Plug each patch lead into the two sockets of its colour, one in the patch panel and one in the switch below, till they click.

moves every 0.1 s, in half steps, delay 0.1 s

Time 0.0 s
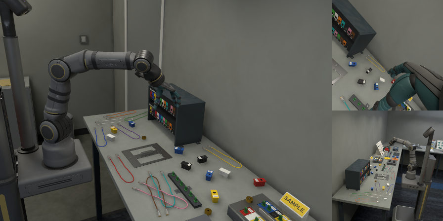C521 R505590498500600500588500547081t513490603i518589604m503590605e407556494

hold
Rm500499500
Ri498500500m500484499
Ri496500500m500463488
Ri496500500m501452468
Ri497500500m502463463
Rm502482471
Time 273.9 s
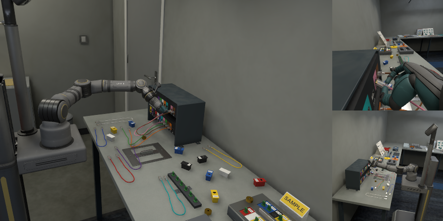C521 R509630584568573507512498401002t515528591i516548592m505538552e397600585

R504490501495488521500t501512494i501488493
R504490501497482515500t501514493i502487492
R507494497498468506500t501512494i502488493
R506498495501458498500t502514493i502487492
R507498493502456494500t502512494i502488493e460468502
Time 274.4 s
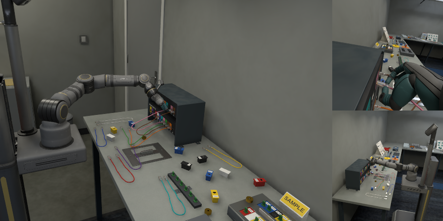C521 R509629584557581512525497403002t514528591i515548592m505538552e397594584

R507500493502462494500t502514492i503486491
R505500493501474496500t502509495i502490494
R507500497t501510494i501489493
R508502498501500498500t501512494i501488492
R509504501502510501500t501514493i502487491
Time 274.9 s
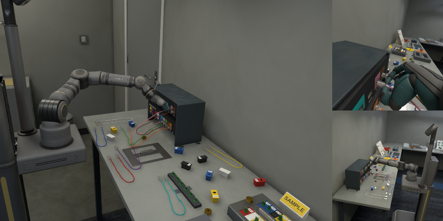C521 R510628583556579525544497410002t515528591i516548592m505538552e393590584

R507504500502512501500t502515492i503485490
R510500500t502517490i503484489
hold
hold
hold
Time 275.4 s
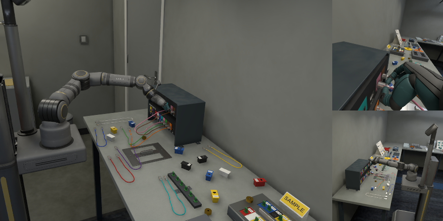C521 R510628584557579522539497408002t514528591i515548592m505538552e394591584

R507502497498500499500
R506504499493504495500t503514493i503487492
R506504499484506491500t502511494i502489493
R507504500480508491500t502509495i502491494
R507502500480508491500t502508496i501492495
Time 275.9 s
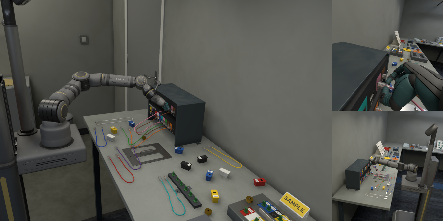C521 R510629583559579518538494408002t514528591i516547593m505538552e394594585

R509500501t501507497i499493496
Rt502507497
Rt502506498i501494497
hold
hold
